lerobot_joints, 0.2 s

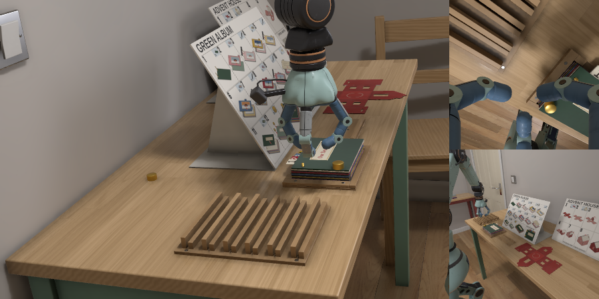R joints -44 27 104 -10 42 137, 335 341 95, 1 1 -100, 6 -100 -1, 32, tips 0 -24 133, 21 12 132, -21 12 132. Torso joints 243. Base. Camera 79 1341 503, 36 -86 -35, -93 -35 -11
{"j1.pos": -44.0, "j2.pos": 27.1, "j3.pos": 103.9, "j4.pos": -9.6, "j5.pos": 42.2, "j6.pos": 137.4, "grip.pos": 22, "thumb_x.pos": 0.0, "thumb_y.pos": -23.7, "thumb_z.pos": 132.7, "index_x.pos": 20.8, "index_y.pos": 11.6, "index_z.pos": 132.3, "middle_x.pos": -20.9, "middle_y.pos": 11.9, "middle_z.pos": 132.3, "t1.pos": 243.4, "forward.pos": 0.0, "left.pos": 0.0, "turn_left.pos": 0.0}

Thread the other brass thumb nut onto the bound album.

{"j1.pos": -44.0, "j2.pos": 27.1, "j3.pos": 103.9, "j4.pos": -9.5, "j5.pos": 42.2, "j6.pos": 137.3, "grip.pos": 22, "thumb_x.pos": 0.0, "thumb_y.pos": -23.9, "thumb_z.pos": 132.0, "index_x.pos": 20.9, "index_y.pos": 11.5, "index_z.pos": 132.4, "middle_x.pos": -20.4, "middle_y.pos": 11.7, "middle_z.pos": 132.1, "t1.pos": 243.4, "forward.pos": 8.4, "left.pos": 33.3, "turn_left.pos": 0.1}
